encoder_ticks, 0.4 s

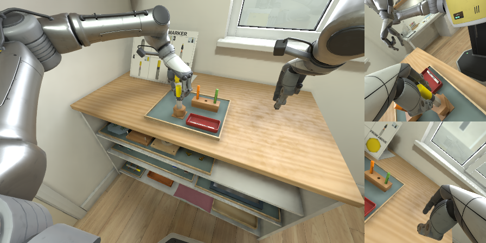R joints 94 68 -59 116 -102 95 -104, 541 -170 183, 0 0 -100, 99 -16 0, 14, tips 15 29 134, 16 72 136, 7 47 80, -11 43 71. L joints 97 61 -80 92 139 -73 -63, 614 151 113, 0 0 -100, 34 94 0, 14, tips 16 -34 134, 26 -68 137, 7 -61 135, -11 -47 60. Torso joints 472. Base. Camera 136 20 417, 72 18 -68, 24 -97 0
3122,2822,1381,3366,889,3135,864,14,15,29,134,16,72,136,7,47,80,-11,43,71,3153,2742,1143,3095,3633,1217,1326,14,16,-34,134,26,-68,137,7,-61,135,-11,-47,60,472,0,0,2048

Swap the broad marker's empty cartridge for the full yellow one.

3122,2822,1381,3365,889,3135,864,14,15,29,134,16,72,136,7,47,80,-11,43,71,3207,2746,1142,3060,3668,1171,1341,33,15,-24,134,26,-77,136,7,-78,135,-11,-46,65,471,0,0,2048
